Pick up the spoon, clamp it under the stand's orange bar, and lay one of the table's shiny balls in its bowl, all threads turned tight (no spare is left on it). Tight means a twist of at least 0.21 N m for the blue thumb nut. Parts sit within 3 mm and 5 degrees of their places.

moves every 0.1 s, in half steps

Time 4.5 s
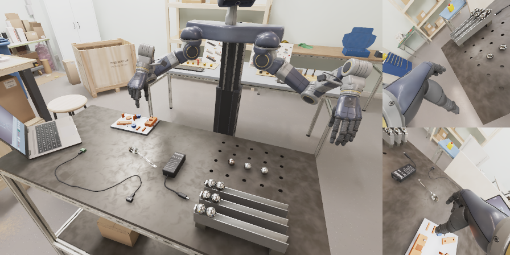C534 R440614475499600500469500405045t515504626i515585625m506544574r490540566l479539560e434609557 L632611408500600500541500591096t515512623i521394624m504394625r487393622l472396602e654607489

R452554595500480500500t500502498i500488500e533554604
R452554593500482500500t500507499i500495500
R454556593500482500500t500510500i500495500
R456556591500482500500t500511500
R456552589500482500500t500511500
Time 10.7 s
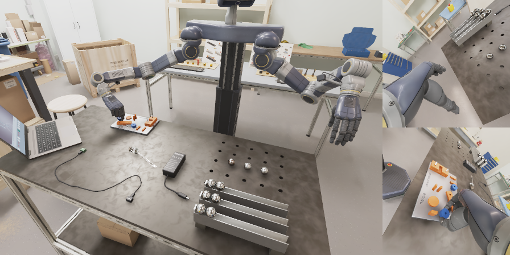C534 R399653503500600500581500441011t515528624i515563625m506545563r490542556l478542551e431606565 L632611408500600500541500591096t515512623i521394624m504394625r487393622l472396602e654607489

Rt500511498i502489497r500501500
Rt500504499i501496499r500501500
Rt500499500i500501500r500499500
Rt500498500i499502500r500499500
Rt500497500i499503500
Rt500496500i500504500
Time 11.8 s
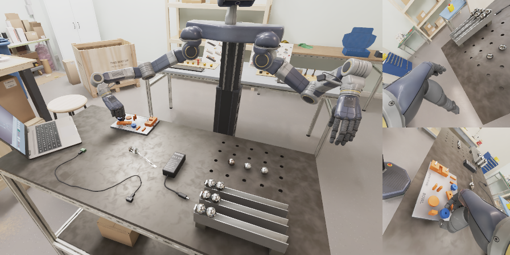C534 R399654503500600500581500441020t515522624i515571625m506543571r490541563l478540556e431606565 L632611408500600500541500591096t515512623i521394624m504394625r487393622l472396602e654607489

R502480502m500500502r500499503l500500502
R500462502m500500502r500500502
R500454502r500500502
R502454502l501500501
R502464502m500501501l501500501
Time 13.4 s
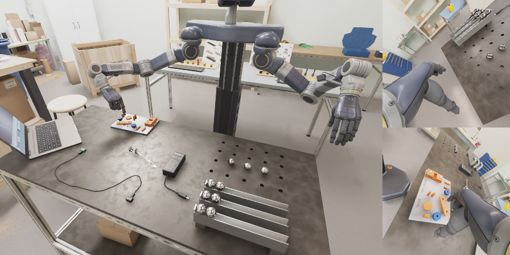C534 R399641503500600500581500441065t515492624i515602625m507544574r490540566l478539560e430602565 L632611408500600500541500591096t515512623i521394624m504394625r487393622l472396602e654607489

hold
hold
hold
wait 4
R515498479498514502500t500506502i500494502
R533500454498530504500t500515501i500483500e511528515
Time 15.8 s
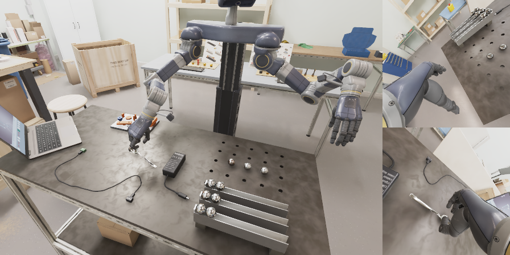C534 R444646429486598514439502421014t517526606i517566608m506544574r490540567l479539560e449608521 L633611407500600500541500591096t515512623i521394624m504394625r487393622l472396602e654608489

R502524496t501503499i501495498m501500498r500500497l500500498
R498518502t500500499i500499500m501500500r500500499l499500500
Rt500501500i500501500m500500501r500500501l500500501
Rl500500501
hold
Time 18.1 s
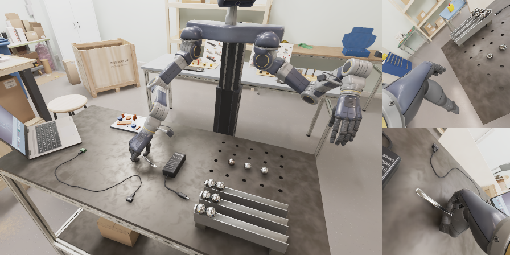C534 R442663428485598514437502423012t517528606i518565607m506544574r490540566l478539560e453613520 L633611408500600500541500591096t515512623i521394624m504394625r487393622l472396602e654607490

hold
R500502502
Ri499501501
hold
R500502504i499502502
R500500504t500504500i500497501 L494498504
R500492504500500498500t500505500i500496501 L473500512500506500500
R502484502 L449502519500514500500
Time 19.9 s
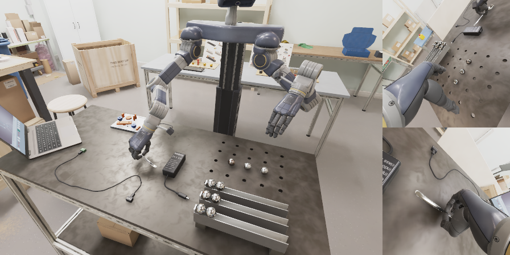C534 R443660428486598514437502423000t517536606i519553608m506543574r490540566l479539559e453613520 L584615423500600500577500564096t515512623i521394624m504394625r487393622l472396602e645614482

Rt501504498i501496498 L418506529500522500500
R500496504m500500497r500500497 L418506531500524500500
R500476504m500500497r500500497l500501498 L416506529500522502500
R498450504m500500497e488478495 L416506529500522502500
R495432516498498502500m500500497r500501498l500501498e478478507 L418504529500522500500
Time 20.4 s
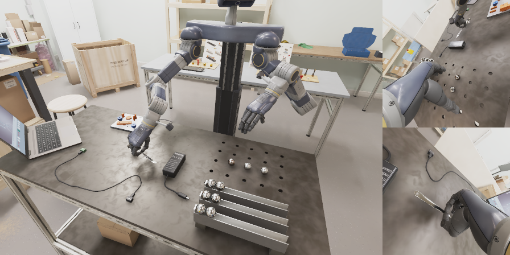C534 R442653428486598514437502423000t518536606i520552608m506544569r490540561l479540555e452610520 L561617430500600500589500546096t515512623i521394624m504394625r487393622l472396602e636614473

R492432538498494502500 L418504529500522500500
R484450565498490502500 L418506531500522500500e460490463
R476472589496488502500 L418504531500522502500e458488465
R473484604496486502500 L416504531500522502500e454490465
R473488608496484504500 L416506529500522500500
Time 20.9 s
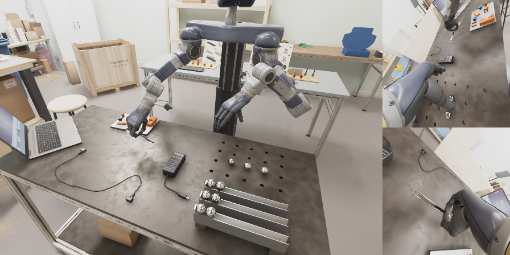C534 R437643449482598508445497416000t518536606i520552608m506544568r490541561l479540555e442615538 L538618438500600501596500526096t515512623i521394624m504394625r487393622l472396602e625611464

R473490608496484504500e487534615 L418506527500522500500
R473490608496484504500e498528618 L420506527498522502500
R473490608496484502500e510528617 L420506529498522502500
R473490608496484502500e523526616 L420506529500522502500
R473490608496484504500e535522614 L420506529500522500500
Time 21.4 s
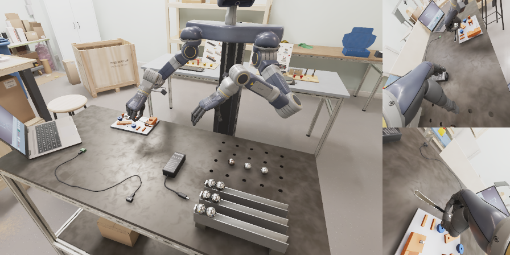C534 R429641478478598500459491409000t518536606i520552608m506544568r490541561l479540555e444624570 L515620445500600500600500505096t515512623i521394624m504394625r487393622l472396602e609608456

R473490606494484504500t500505498r500501499e545518611 L418506527500522500500
R475490603496486502500e549512603 L418506527500522502500
R476492595496486502500e552506588 L420504527500522502500
R483504571498490502500e548504565 L422504527500522502500
R489518547498494502500 L420506527500522502500
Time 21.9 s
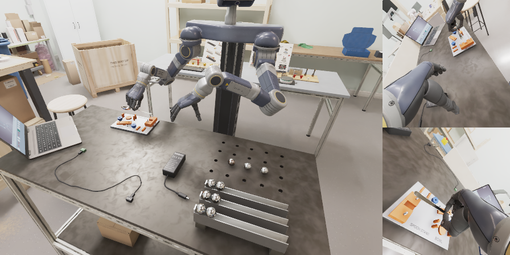C534 R423640501476597493471486405000t518536606i520553608m506544568r490542560l479540554e458627597 L493622452501600500599499484096t515512623i521394624m504394625r487393622l472396602e590603452

R494522524 L420506527500522502500
R499522510 L420506527498522502500
R502516502 L420506527498522502500
R502506502502500500500 L422504527500520502500
R504500502 L428504525500518502500
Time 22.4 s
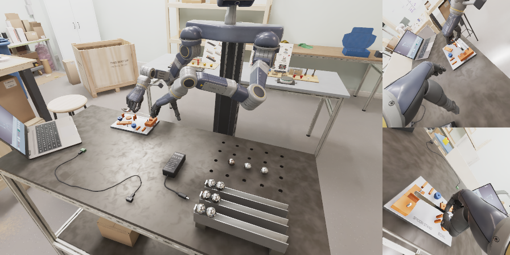C534 R422645503476597493472486405000t518536606i520553608m506544568r490542560l479540554e464629599 L470624459500600500593500464096t515512623i521394624m504394625r487393622l472396602e568598455

L438504522500518502500e434474522
L455502517500514500500e449474519
L469500512500508500500
L486500507500504502500
L496498502
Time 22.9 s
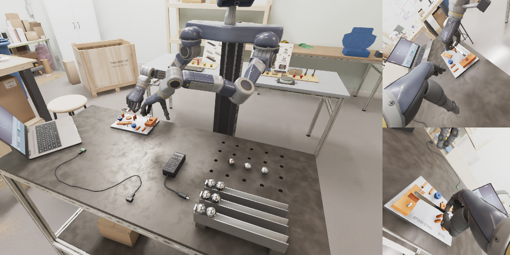C534 R422645503476597493471486405000t518536606i520553608m506544568r490542560l479540554e463629599 L460625463501600500589500455096t515512623i521394624m504394625r487393622l472396602e555593460

hold
hold
hold
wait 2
R504498500 L506498502
R506498498 L508498503
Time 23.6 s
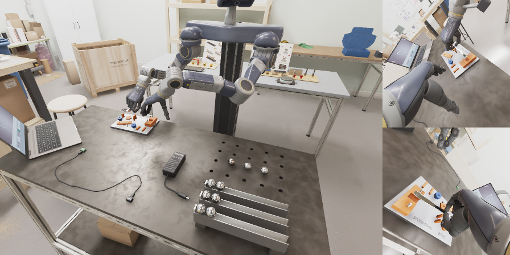C534 R422645503476597493471486405000t518536606i520553608m506544568r490542560l479540554e463629599 L460625463500600500590500455096t515512623i521394624m504394625r487393622l472396602e555593460

hold
hold
hold
R502502502504502498500
R502504500508502497500
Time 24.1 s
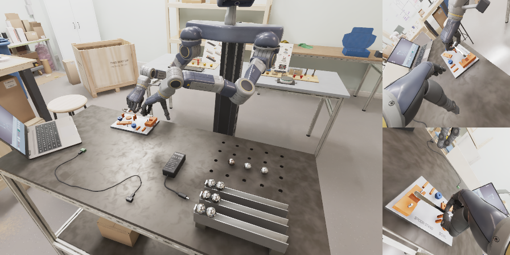C534 R423645503477597495471489405000t518536606i520553608m506544568r490542560l479540554e463629599 L460625463500600500590500455096t515512623i521394624m504394625r487393622l472396602e556593460

R502506498510502497500
R502506498510504497500
R504504498510504497500
R504504500510504497500
R502506500512504497500
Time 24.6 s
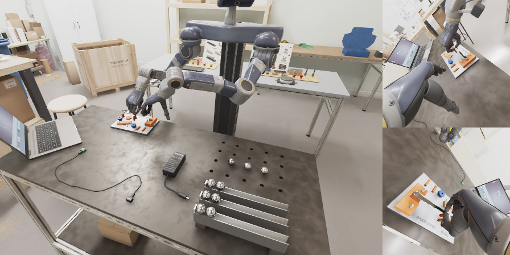C534 R423647503481598506467500406000t518536606i520553608m506544568r490542560l479540554e457627595 L460625463500600500590500455096t515512623i521394624m504394625r487393622l472396602e556593460

R502506500512504497500
R502506498510504497500
R502506498510502497500
R504506500510502497500
R502506500508502499500
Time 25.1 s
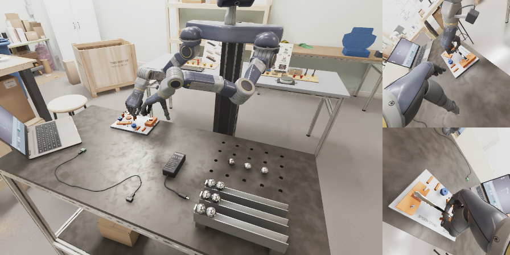C534 R423650503485597517465510407000t518536606i520553608m506544568r490542560l479540554e451624591 L460625463500600500590500455096t515512623i521394624m504394625r487393622l472396602e556593460

R502508500504502498500
R504512500
R504512500500502500500t501505497i500497499
R502508502
R504504502500494500500
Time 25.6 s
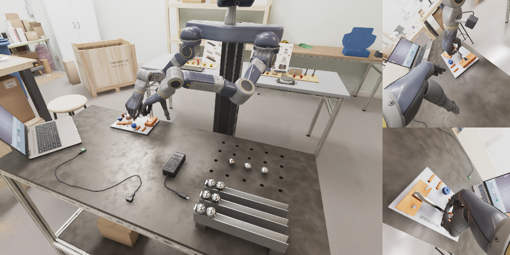C534 R423653503486597518464512407000t518536606i519553608m506544568r490542560l479540554e451625590 L460625463500600500589500455096t515512623i521394624m504394625r487393622l472396602e556593460

R504502502502488500500
R504502502
R504502502500502502500
hold
R502500500 L504498502
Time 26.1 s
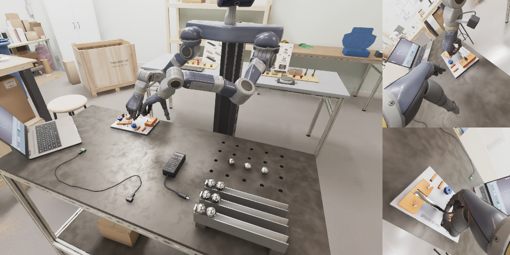C534 R423653503484597518467512406000t518536606i519553608m506544568r490542560l479540554e452625591 L460625463500600500590500455096t515512623i521394624m504394625r487393622l472396602e556593460

R502500500
hold
Rt501503498i500498499
Rt500501500i500499500
Rt500499500i500501500
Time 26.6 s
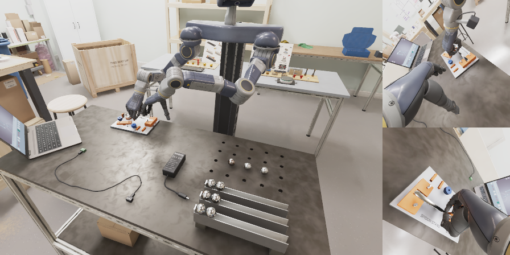C534 R423653503485597518467512406000t518536606i519553608m506544567r490542560l479540554e452625591 L460625463500600500590500455096t515512623i521394624m504394625r487393622l472396602e556593460

Rt500498500i500502500
Rt500496501i500504500
Rt500495500i499505500
Ri499508500m500500502r500500502l500500502
Rt500499500m500500505r500499504
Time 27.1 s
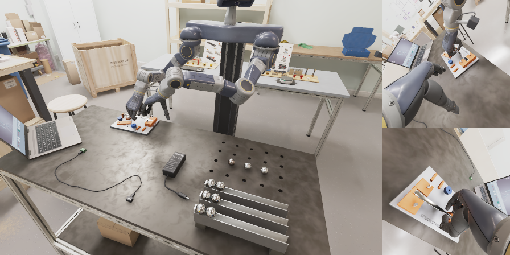C534 R423654503484597518467512406006t517531606i518560608m506543568r490541561l479540555e452625591 L460625463500600500589500455096t515512623i521394624m504394625r487393622l472396602e556593460

Rm500500505r500499505l500500503
Rm500499503r500499503
R502494502m500500502r500500502l500500502
R504476502m500500502
R504456500e474476494
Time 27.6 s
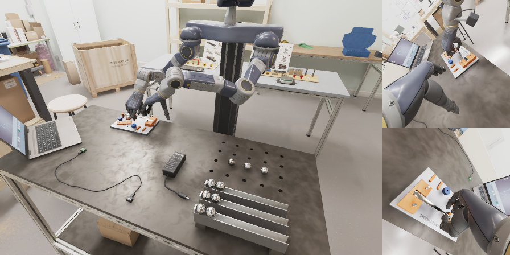C534 R423650503485597518467512406006t517531607i518563608m506543574r490541565l478540558e451625591 L460625463500600500590500455096t515512623i521394624m504394625r487393622l472396602e556593460

R504446500l500499501
R502446500
R502456500
R504468500l501500501
R504482502r500500501
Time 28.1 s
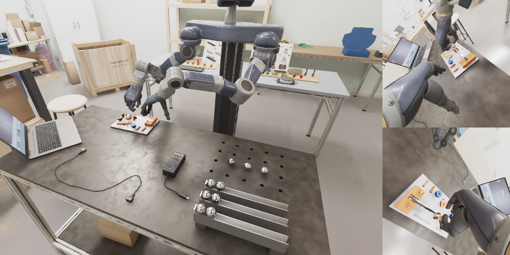C534 R423640503484597518467512406006t517531607i518563608m506543574r490541565l478539559e445619589 L460625463500600500590500455096t515512623i521394624m504394625r487393622l472396602e556593460

R502492502
R502496502
hold
hold
R504520502492498497500t500499500i500501500
R504542504486498497500
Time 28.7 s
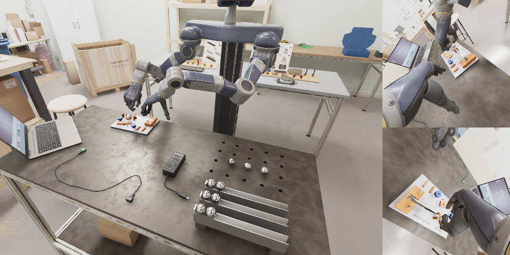C534 R423640503485598516467510406007t517531607i518563608m506543574r490541566l479539560e446620590 L460625463500600500590500455096t515512623i521394624m504394625r487393622l472396602e556593460

R502552506486500497500e552540527
R502552506488500499500e549534521
R502542502
R502530500498500500500
R504516500
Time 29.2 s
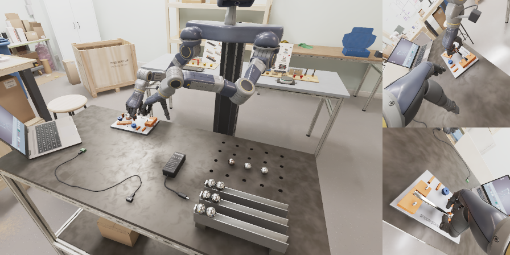C534 R423653503487599508468503405008t517531607i518564608m506543574r490541566l479539560e457628594 L460625463500600500590500455096t515512623i521394624m504394625r487393622l472396602e556593460

R504506502
hold
R502498502
hold
hold
Rt500504500i500495500
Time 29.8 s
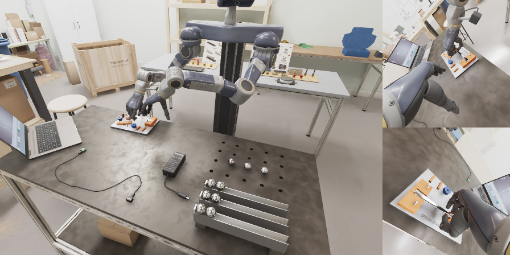C534 R423654504487599508468503405008t517531607i518564608m506543574r490541566l479539560e458629594 L460625463500600500589500455096t515512623i521394624m504394625r487393622l472396602e556593460

Rt500505500
Ri500494500
Ri501494500
Ri501494500
Rt500501500i501494500
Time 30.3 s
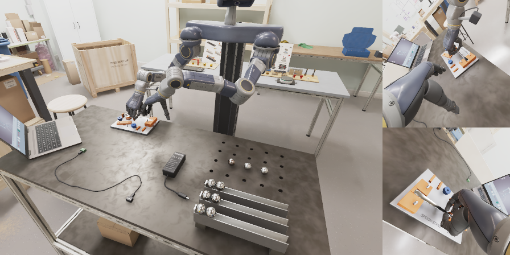C534 R423654504487599508468503405000t517536607i519555609m506543574r490541566l479539560e458629594 L460625463500600500590500455096t515512623i521394624m504394625r487393622l472396602e556593460

Rt500502500i500495499
Rt500500499i500498498r500500499l500500499
Rt501502497i501497497m500500498r500500498l500500498
Rt501505496i501495496m500500497r500500497l500500497
Rm500500497r500500497
